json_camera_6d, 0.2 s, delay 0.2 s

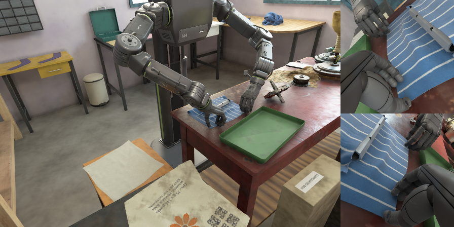R 185 44 930, 8 85 52, 91 -27 31, 26, tips 13 20 104, 18 59 105, 3 58 105, -10 59 102, -23 61 92. L 355 -26 1021, 7 86 51, 72 -40 57, 27, tips 12 -20 104, 18 -59 105, 3 -59 105, -11 -59 102, -23 -61 92. Base. Camera 1305, -7 -85 -52
{"right": {"position": [0.185, 0.044, 0.930], "rotation": [-0.403, -0.447, 0.799, 0.912, -0.269, 0.310], "gripper": 0.026, "thumb": [0.013, 0.020, 0.104], "index": [0.018, 0.059, 0.105], "middle": [0.003, 0.058, 0.105], "ring": [-0.010, 0.059, 0.102], "little": [-0.023, 0.061, 0.092]}, "left": {"position": [0.355, -0.026, 1.021], "rotation": [-0.692, -0.328, 0.644, 0.719, -0.400, 0.569], "gripper": 0.027, "thumb": [0.012, -0.020, 0.104], "index": [0.018, -0.059, 0.105], "middle": [0.003, -0.059, 0.105], "ring": [-0.011, -0.059, 0.102], "little": [-0.023, -0.061, 0.092]}, "base": [0.000, 0.000, 0.000]}

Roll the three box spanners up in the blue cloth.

{"right": {"position": [0.188, 0.044, 0.932], "rotation": [-0.403, -0.448, 0.798, 0.912, -0.267, 0.310], "gripper": 0.016, "thumb": [0.013, 0.025, 0.104], "index": [0.018, 0.053, 0.105], "middle": [0.003, 0.054, 0.105], "ring": [-0.010, 0.055, 0.102], "little": [-0.023, 0.056, 0.092]}, "left": {"position": [0.353, -0.023, 1.020], "rotation": [-0.692, -0.329, 0.643, 0.718, -0.403, 0.567], "gripper": 0.017, "thumb": [0.012, -0.024, 0.104], "index": [0.018, -0.053, 0.105], "middle": [0.003, -0.054, 0.105], "ring": [-0.011, -0.054, 0.102], "little": [-0.023, -0.056, 0.092]}, "base": [0.000, 0.000, 0.000]}
